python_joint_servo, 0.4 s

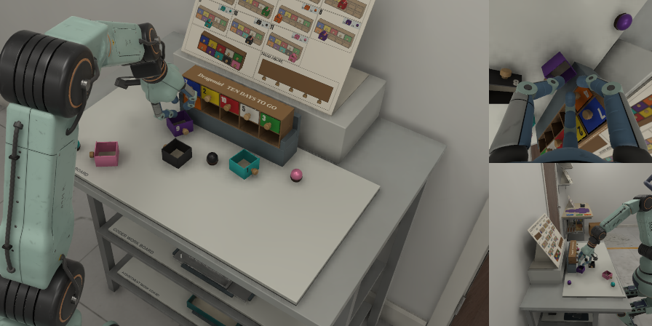R joints -25 0 110 -24 34 36, 490 173 882, 45 5 -89, 89 7 45, 23, tips 0 -19 146, 17 10 147, -17 9 146. Torso joints 60. Base. Camera -250 -589 1732, 57 43 -70, 63 -78 3
arm.servo_j([-0.439, -0.001, 1.916, -0.419, 0.594, 0.626])
arm.gripper.move(0.023)
arm.move_thumb(0.000, -0.019, 0.146)
arm.move_index(0.017, 0.010, 0.147)
arm.move_middle(-0.017, 0.009, 0.146)
torso.move(0.060)
base.move(0.000, 0.000, 0.000)

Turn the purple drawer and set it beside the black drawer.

arm.servo_j([-0.449, -0.016, 1.928, -0.433, 0.610, 0.651])
arm.gripper.move(0.010)
arm.move_thumb(0.000, -0.013, 0.144)
arm.move_index(0.009, 0.006, 0.144)
arm.move_middle(-0.009, 0.005, 0.143)
